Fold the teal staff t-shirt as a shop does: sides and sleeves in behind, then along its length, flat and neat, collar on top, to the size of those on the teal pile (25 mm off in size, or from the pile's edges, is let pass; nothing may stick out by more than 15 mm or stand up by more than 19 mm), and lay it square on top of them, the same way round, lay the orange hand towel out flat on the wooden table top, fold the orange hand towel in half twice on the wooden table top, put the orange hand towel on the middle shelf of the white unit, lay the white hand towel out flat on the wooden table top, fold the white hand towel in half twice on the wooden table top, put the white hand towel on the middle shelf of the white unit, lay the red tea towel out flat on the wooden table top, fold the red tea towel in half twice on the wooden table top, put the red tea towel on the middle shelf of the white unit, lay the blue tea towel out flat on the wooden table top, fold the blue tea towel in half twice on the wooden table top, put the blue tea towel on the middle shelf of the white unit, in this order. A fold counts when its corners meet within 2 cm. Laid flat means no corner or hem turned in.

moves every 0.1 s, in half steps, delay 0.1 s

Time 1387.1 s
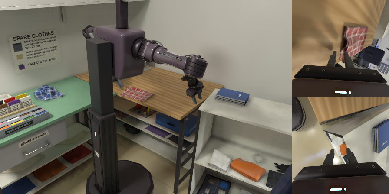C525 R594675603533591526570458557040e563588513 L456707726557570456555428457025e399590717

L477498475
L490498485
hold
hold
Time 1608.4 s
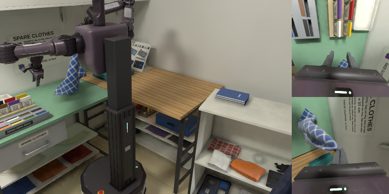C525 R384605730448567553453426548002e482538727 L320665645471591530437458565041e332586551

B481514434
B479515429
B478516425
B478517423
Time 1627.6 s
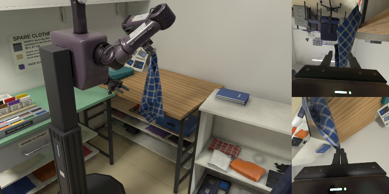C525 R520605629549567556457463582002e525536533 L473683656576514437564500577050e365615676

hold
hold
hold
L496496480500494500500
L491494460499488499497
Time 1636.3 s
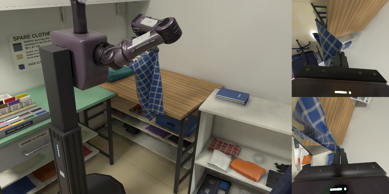C525 R525598632539560570506423563002e531549518 L482632657581558508535442573002e354593678

R505496506512508511500 L480450547524500508500
R507494507513508512500e502508496 L483448547524498508500
R509496508512508513500e502508496 L486448545524498508500
R509494510512508511500 L489450542522496507500
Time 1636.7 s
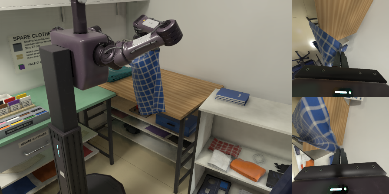C525 R527597634538557573519418555002e532551517 L478619669577561520539431561002e354587679

R511494512512506508500 L492450545522494504500
R510496515512504508500 L494450545523492501500
R515496516511504506500 L499450547523490499500e512480505
R520496522511504503500 L501448547524490497500
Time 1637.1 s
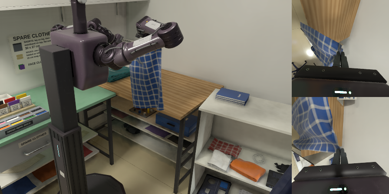C525 R530596638538553576525415547002e533553517 L477609680575557535536422551002e356583680

R523496525511504503500 L503448548524488497500
R522496528512504505500 L507450550523488499500
R522496528512504505500 L510452547523490499500
R520496522510504502500 L509460537520492498500
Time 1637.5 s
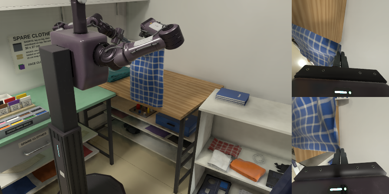C525 R536596645538548579529412539002e535555519 L479598691572549550531414539002e360580681

R513496515507502502500 L507470526514492498500
R505496506 L501482513
Re498494504
L497498497
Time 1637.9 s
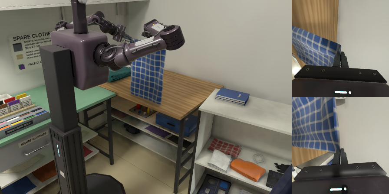C525 R537595647538546580530412536002e535555520 L480595694571546554530412536002e362579682

hold
R499500499
hold
R499500499
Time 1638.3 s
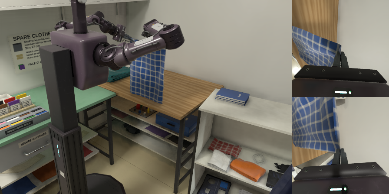C525 R537596647538546580530412537002e535555520 L480596694571546554530412536002e362579682

R497500500 L499498496
L499498496
hold
hold
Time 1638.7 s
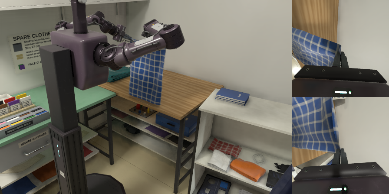C525 R537596647538546580530412537002e535555520 L480596693571546554530412536002e363579682

hold
hold
hold
B504500500
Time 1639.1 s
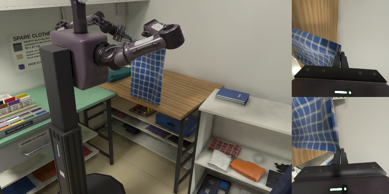C525 R537596647538546580530412537002e535555520 L480596693571546554530412536002e363579682

B511500501
B518500501
B525500502
B531500502
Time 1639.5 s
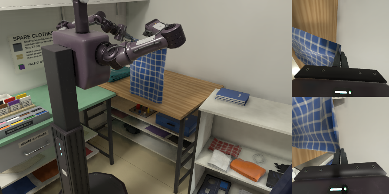C525 R541596653538546580530412537002e540555527 L484595699571546554530412536002e367579687

B537499502
B541499503
B545500503
B547500503
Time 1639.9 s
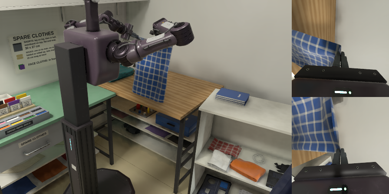C525 R554596669537546580529412537002e552555541 L497595715570546555529412537002e378579700

B548499503
B548499504
B547500504
B544500503
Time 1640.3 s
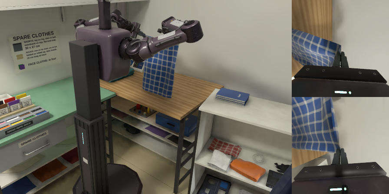C525 R567596687536546581529412537002e566555558 L509596732569546555529412537002e390579715

B540499502
B536499502
B531500502
B525500502
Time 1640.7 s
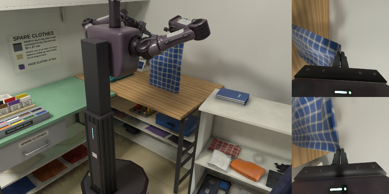C525 R576596698536546581529412537002e577555571 L517596742569546556529412537002e400579727

B518500502
B510500501
hold
hold
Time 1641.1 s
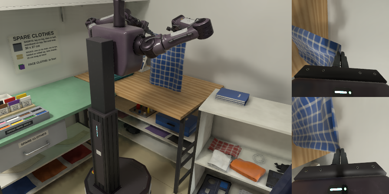C525 R579596702536546581529412538002e581555575 L520596747569546556529412537002e403579731

hold
hold
hold
hold
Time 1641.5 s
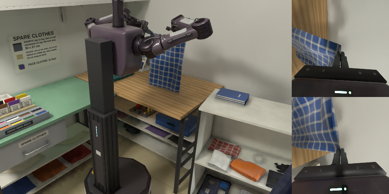C525 R579596702536546581529412538002e580555575 L520596747569546556529412537002e403579731

hold
hold
hold
hold
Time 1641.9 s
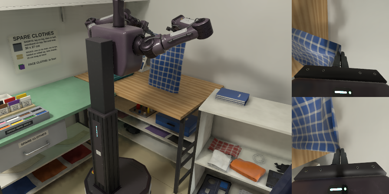C525 R578596702536546581528412537002e580555575 L520595746569546556529412537002e403579731

hold
hold
R509500510 L509500510
R520500522501500499500 L521500524501500499500
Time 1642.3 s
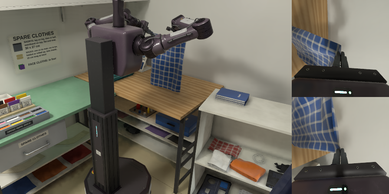C525 R579596703536546581529412538002e581555576 L521596747569546556528412537002e403579731

R533500537503502497500 L535500539503502497500
R544500547504502496500 L545500551504502496500
R547498550506500498500e503500537 L548500557506502495500
R547498550506502498500e502498541 L548498554506502495500
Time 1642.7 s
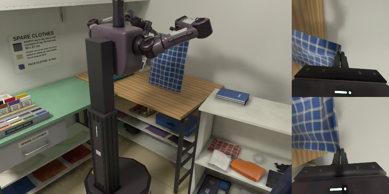C525 R590596715538543582527410535002e582555583 L532596760571543556527410534002e408582732

R545498548506502495500e502500544 L545498554
R545498548506502495500e501504547 L546498552504502496500
R547496550506502498500e500504548 L548498554506502495500
R547498550506500498500 L548500554506500495500
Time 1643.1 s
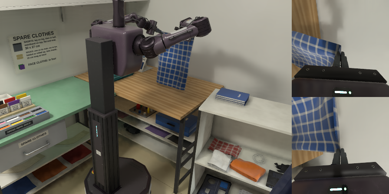C525 R599596725540540583525409532002e582555592 L541596771572540557525409532002e415583734

R547498550504500496500 L546498555504500496500
R547498550504502496500 L548498554504502496500e547496501
R547496550504502496500 L548498554506502495500e549498504
R544498547506502495500 L544496552506502495500
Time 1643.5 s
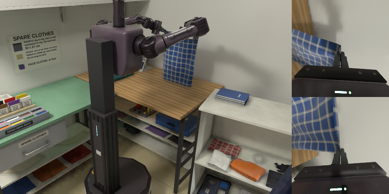C525 R610597737541536584523407529002e581557603 L552597784574536558523407528002e425583734

R533498537 L534498542
R523496525504500499500 L525496528503500497500
R512494511 L511494512
hold
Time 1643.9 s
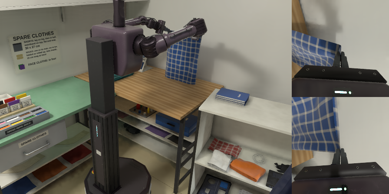C525 R616597744542534584522406526002e580559609 L559597791574534558522406527002e432584734

hold
L497496497
hold
hold
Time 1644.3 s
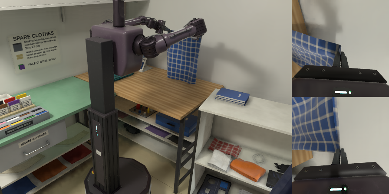C525 R616596743542533584522406526002e580559609 L558596791574533558522406527002e432584734

hold
hold
hold
hold
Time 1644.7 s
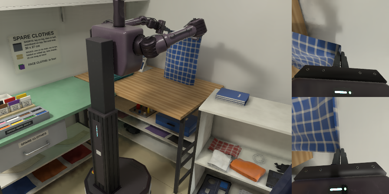C525 R616596743542533584522406526002e580559609 L558597791574533558522406527002e432584734

hold
hold
hold
hold
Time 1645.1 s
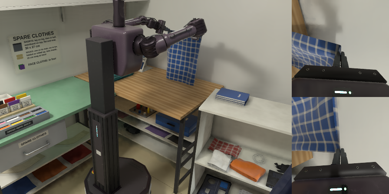C525 R616596743542533584522406526002e580559609 L558597791574533558522406527002e432584734

hold
L497498497
hold
hold
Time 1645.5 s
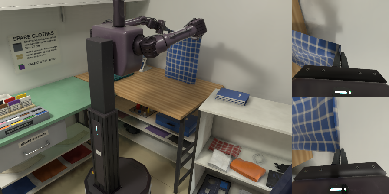C525 R616596743542533584522406526002e580559609 L558597791574533558522406527002e432584734

hold
hold
hold
hold
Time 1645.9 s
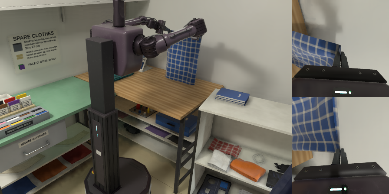C525 R616596743542533584522406526002e580559609 L558597791574533558522406527002e432584734

R492508488500502500500 L491508490
R483520478499502501500e500500494 L481518479499500501500
R472530466497500503500 L472530466497500503500
R464536457497500503500 L464538457497500503500
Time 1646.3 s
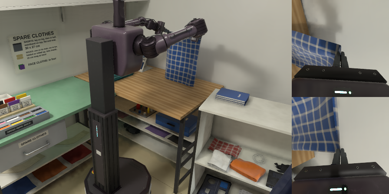C525 R612602738542535584523407528002e581559605 L554602786574535557523407528002e428586734

R462540451496500504500 L460542452496500504500
R460540452494500505500 L460538452494502505500e467508499
R462538454493500507500e505502479 L462538454493500507500e473502500
R462540454491500505500e504498480 L462538454493500507500
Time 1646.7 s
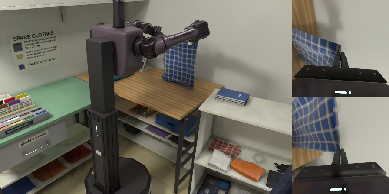C525 R604610728541541582527409532002e583561598 L546611776572541555526409532002e419588734

R463540455491500505500e505504482 L463542455493500507500
R466548455493500507500e505512482 L463546455493500507500
R466546458494500505500e505512485 L466544458494500505500
R466548458494500505500e505514485 L466548458494500505500
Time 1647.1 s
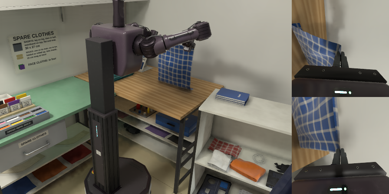C525 R596621719539547579530412537002e584562592 L538621766570547553530412537002e412590733

R466548458493500507500e508526485 L467550460493500507500
R467550460493500507500e509532484 L467550460493500507500
R470550460494500505500 L467552460494500505500
R470552460494500505500 L467550460494500505500
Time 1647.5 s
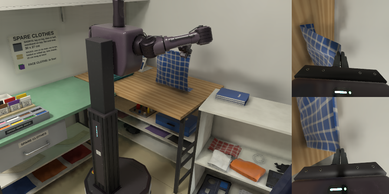C525 R590631711537552577534415541002e586568588 L532631759569552551534415541002e407592732

R467552460494500505500 L467550460493500507500
R467550460493500507500 L467550460491502505500
R467550460493500507500e503524489 L465550461493500504500
R467550460491500505500e503528489 L467550460494500505500
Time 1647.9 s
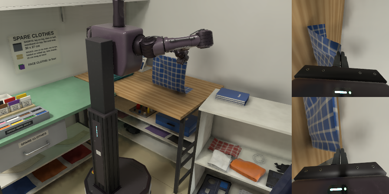C525 R583643703534558574538419545002e587572584 L525643750567557548537419546002e402595730

R467550460493500504500 L467548460493500507500
R467548460494500505500 L467550460493500507500
R466550458493500507500 L467550460493500507500
R467550460493500507500e503532489 L467548460493500507500
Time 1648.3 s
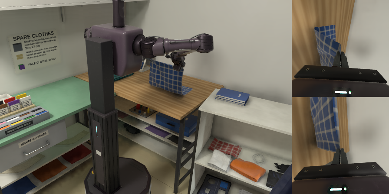C525 R575654694532563571541423550002e587577581 L518654742564563545541423550002e398597728

R468548458493500507500 L465550461493500507500
R467548460493500507500 L465550461493500507500
R468550458494500505500 L466550458493502507500
R467550460494500505500e501532486 L467548460494500505500
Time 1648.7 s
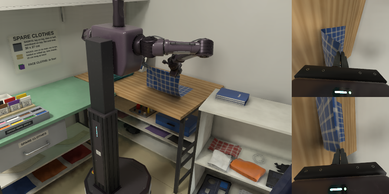C525 R569665685529568567544428554002e587583578 L511665733560569541545429554002e394599726

R467550460493500507500 L467550460494500505500e492506497
R468550458493500507500 L467550460493500507500
R467550460493500507500e496530490 L467548463491500505500
R467552460493500507500e494536490 L465550461491500505500
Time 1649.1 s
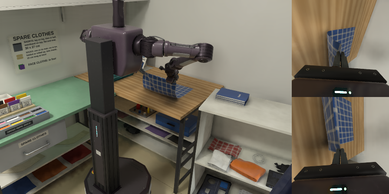C525 R562676677525573563548434558002e586590575 L504676725557573537548434558002e392601725

R468550458493500507500e498522494 L465550461493500507500
R468550458493500507500e495526494 L465550461493500507500
R468550461493500504500e495532491 L467552460493500507500
R468550458493500504500e496526496 L467550460493500507500
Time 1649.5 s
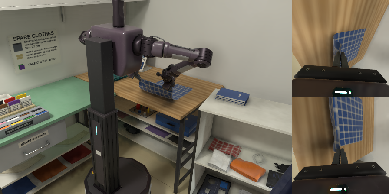C525 R555688668522578559551439561002e585596573 L496688716554578532551440562002e391603723

R468548458493500507500e496522498 L465548461493500507500
R467550460493500507500e493530493 L464550460493500507500
R466550458493500507500 L464550460493500507500
R468546458493500507500 L465546461493500507500
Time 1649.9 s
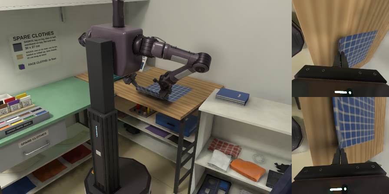C525 R547699660518582554553445565002e584602572 L489699708549582528553446565002e390607722

R475538466493500507500e495518497 L474538467494500505500
R480528475e492520491 L479528476496500504500
R490514485497500503500e495512494 L488514489
L495504494
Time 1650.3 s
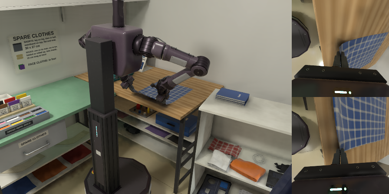C525 R543705654515585551555450567002e583606571 L485705703547585525555450567002e391609721

hold
L499498499
hold
R500500497
R499504496503500497500 L497504497501500499500
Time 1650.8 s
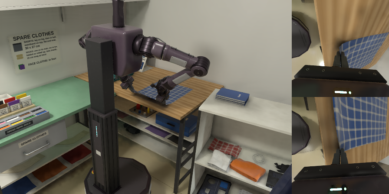C525 R543705654515585551555450567002e583605571 L485705702547585525555450567002e391609721

R496510496504500496500 L496510496503500497500
R495516494504500496500 L493516493504500496500
R495518491506500495500e492522499 L492518494506500495500
R496514490506500495500e490522495 L492516494506500495500
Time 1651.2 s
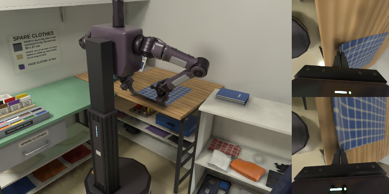C525 R543709654517582554554446565002e582609571 L484709701549583527554446565002e392612721

R496510493e492518497 L493508495504500496500
R499506496500500497500
R500500497
hold
